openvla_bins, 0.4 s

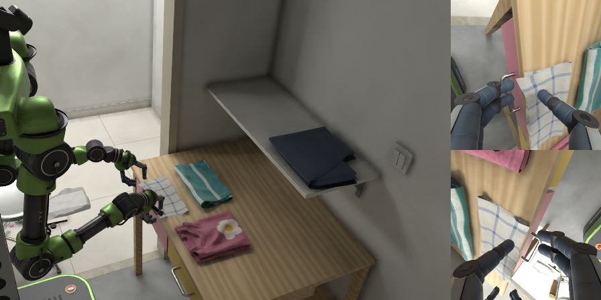R -273 245 1889, 16 46 87, -58 76 -29, 34, tips 0 -26 146, 12 25 147, -12 25 147. L -370 124 2042, 36 68 63, 89 -45 -2, 34, tips 0 26 145, 12 -25 146, -12 -25 147. Base. Camera 2104, 10 -81 -58

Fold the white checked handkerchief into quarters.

126 128 126 127 127 128 69 128 128 128 128 128 128 128 128 128 126 128 126 128 128 129 69 128 128 128 128 128 128 128 128 128 128 128 128
